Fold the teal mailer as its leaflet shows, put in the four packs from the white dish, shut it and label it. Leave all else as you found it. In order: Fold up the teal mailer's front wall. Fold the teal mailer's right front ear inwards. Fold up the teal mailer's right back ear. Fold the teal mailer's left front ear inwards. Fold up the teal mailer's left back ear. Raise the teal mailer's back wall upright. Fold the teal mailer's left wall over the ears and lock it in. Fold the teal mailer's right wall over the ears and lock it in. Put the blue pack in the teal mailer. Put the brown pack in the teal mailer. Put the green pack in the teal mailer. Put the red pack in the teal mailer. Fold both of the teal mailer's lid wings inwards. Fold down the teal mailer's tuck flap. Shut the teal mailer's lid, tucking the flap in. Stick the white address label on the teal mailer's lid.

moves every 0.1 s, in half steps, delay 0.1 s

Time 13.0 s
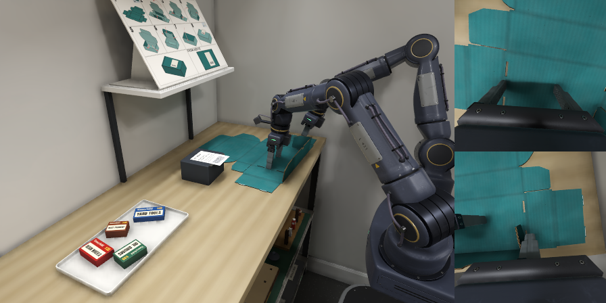C525 R574622539468594511552508585000e658531508 L542632509490599505545500589101e575547437

R487502447487500519500
R497506452487500517500
R504508458489502513500
R504508472492502508500
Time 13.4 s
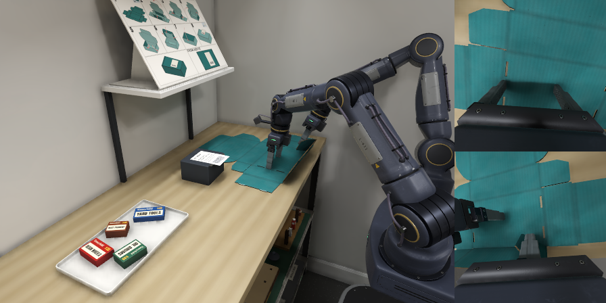C525 R573624529458591503551521584000e661530508 L542632509490599505545500589101e575547437

R505498484494500504500
R520466495
R532434502
R528426530504498494500
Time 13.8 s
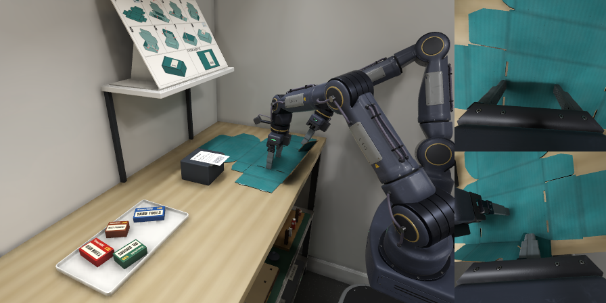C525 R576617528456590501550524583000e668529505 L542632509490599505545500589101e575547437

R512442563505498488500
R495464592507498484500
R482484605509498483500
R468502608509498483500
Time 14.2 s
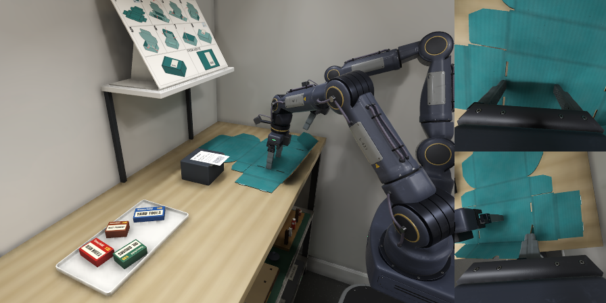C525 R576609545465594504551515585000e664531508 L542632509490599505545500589101e575547437

R458516601509500485500
R447530591509500487500
R439540584510500491500
R436546578508500492500
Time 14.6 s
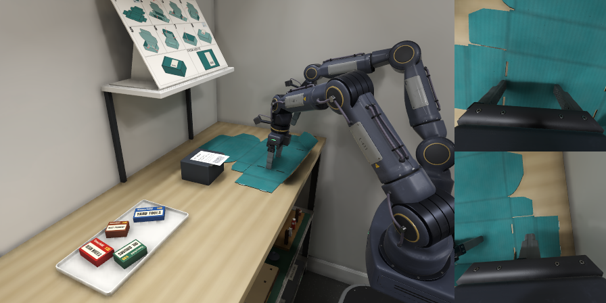C525 R566614565474596509551506586000e646540518 L542632509490599505545500589101e575547437

R438548572508500494500
R449556549508500496500
R465562526
R482542509
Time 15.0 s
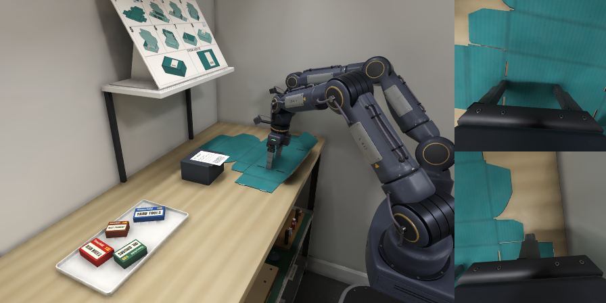C525 R556626576478597513551500586000e631551524 L542632509490599505545500589101e575547437

hold
hold
hold
hold
